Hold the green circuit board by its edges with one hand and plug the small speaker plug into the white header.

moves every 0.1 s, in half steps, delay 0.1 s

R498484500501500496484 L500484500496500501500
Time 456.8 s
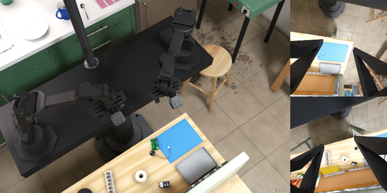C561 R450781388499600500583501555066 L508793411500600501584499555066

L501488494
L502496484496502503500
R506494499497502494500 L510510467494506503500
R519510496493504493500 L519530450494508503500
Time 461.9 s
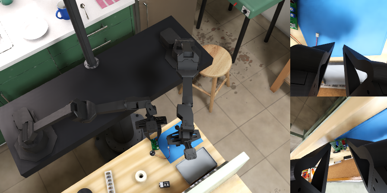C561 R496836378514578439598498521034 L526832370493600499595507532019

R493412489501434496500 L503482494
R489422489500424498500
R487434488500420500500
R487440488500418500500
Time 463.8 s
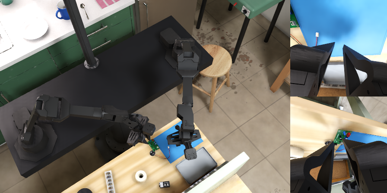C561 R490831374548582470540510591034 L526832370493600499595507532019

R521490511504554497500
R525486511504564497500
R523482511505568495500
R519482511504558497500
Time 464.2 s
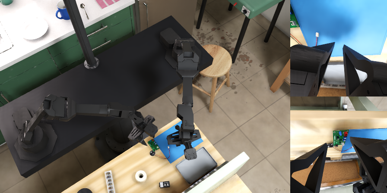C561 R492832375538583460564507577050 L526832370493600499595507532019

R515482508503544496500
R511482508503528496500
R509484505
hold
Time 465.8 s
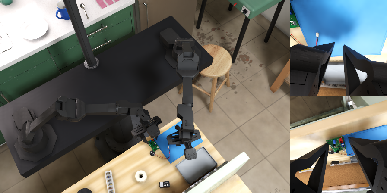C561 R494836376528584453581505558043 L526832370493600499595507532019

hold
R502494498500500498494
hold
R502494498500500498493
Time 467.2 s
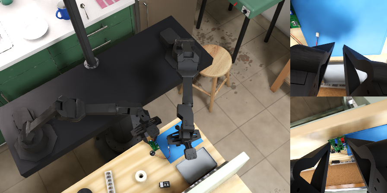C561 R494836376528583452581506558036 L526832370493600499595507532019

hold
R504496503503498496490
R504496503503498496490
R504494503501498496490
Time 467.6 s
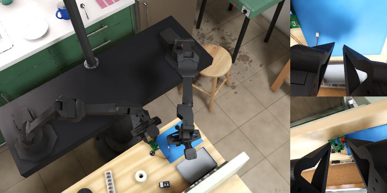C561 R494836375528583452581506558034 L526832370493600499595507532019

hold
R504494503500498498500
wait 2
R508466501501498494500
R510440499501496490500
R512434502501486490500
R515432506501474490500
R517432512504462488500
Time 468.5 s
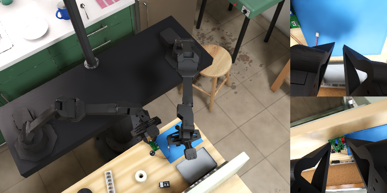C561 R494836375528584453581506559034 L526832370493600499595507532019

R518436516504454488500
R516440516504452488500
R518444516504452488500
R516444516504454488500
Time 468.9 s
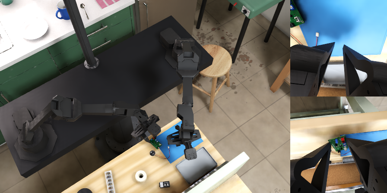C561 R495835377536584460568506573034 L526832370493600499595507532019

R516444516506456489500
R514448514506460489500
R513452510504468488500
R511466506503480490500
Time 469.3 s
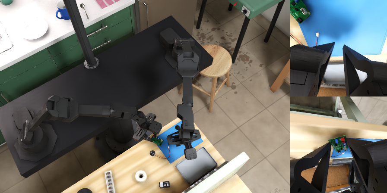C561 R496835380545585473545505589034 L526832370493600499595507532019

R508478501503490492500
R508476499
R506476499501500494500
hold
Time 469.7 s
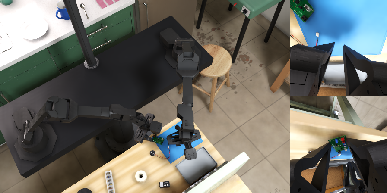C561 R497837381547585478537504593034 L526832370493600499595507532019

hold
R504476499501500496510
R504476499501500496509
hold
hold
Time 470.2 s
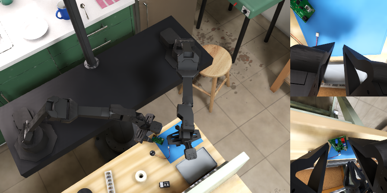C561 R497837381547585478537504593043 L526832370493600499595507532019

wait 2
R506474499499500494500
R508464501495498489500
R510454503492498485500
R509454507490498483500
R507452509490496483500
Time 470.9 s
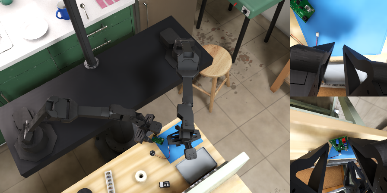C561 R497837381548584476537505593043 L526832370493600499595507532019

R507452509
hold
hold
R507454507499498490494
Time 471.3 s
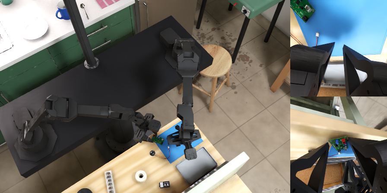C561 R497837381551582473536508593043 L526832370493600499595507532019

hold
hold
hold
hold
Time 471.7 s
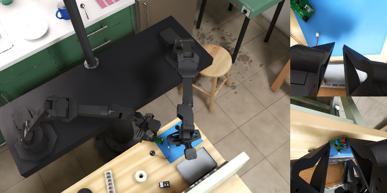C561 R497837381552581473536508593037 L526832370493600499595507532019

hold
R507454505501498490494
hold
R507454505501500490492
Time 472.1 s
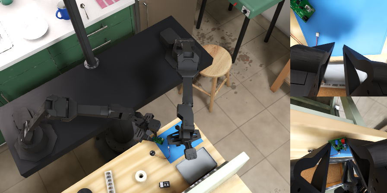C561 R497837381552581473536508593034 L526832370493600499595507532019

hold
R505454505501500492490
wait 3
R510438501501500490500
R512424500500498488500
R510418487495486489500 L499472496
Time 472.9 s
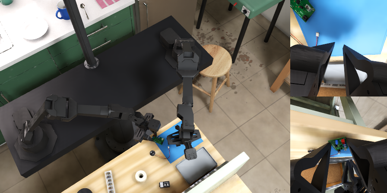C561 R497837381552581473536508593034 L526832370493600499595507532019

R505414474491472491500
R501416460487456492500
R496426451485446494500 L498472498
R495436445485440494500
